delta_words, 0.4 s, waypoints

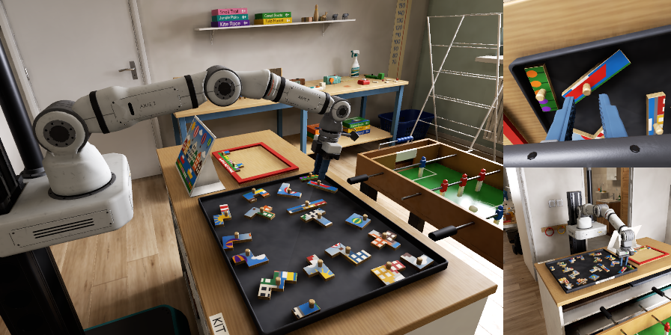R 204 479 949, -21 98 -5, 25 0 -97, 28. Base. Camera 536, -2 42 91, 100 5 0

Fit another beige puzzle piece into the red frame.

R right 3 down 25 tipaway 0
